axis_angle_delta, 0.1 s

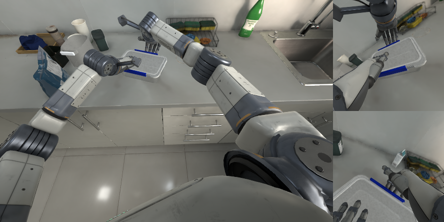R 694 -158 915, 17 19 -97, 85 -53 5, 0, tips 66 90 86, 22 60 116, 5 61 123, -12 57 118, -31 52 101. L 572 -49 894, 8 -17 -98, -92 38 -14, 28, tips 55 -104 74, 27 -141 100, 5 -153 102, -17 -144 99, -40 -123 85. Camera 103 -26 1306, 49 -20 -85, -38 -93 0

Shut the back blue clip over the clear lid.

right position: -0.1 0.0 0.5; rotation: -0.23 -0.97 -0.01 0.2; gripper: 0.0; thumb: 0.1 -0.1 0.0; index: 0.0 0.0 0.1; middle: 0.0 -0.1 0.0; ring: 0.0 0.0 0.0; little: 0.0 0.0 0.0
left position: -0.1 0.1 -0.4; rotation: 0.24 0.97 0.09 1.2; gripper: 2.6; thumb: 0.0 0.0 0.0; index: 0.1 -0.3 -0.3; middle: -0.1 0.2 0.3; ring: 0.0 -0.1 -0.2; little: 0.0 0.0 0.0
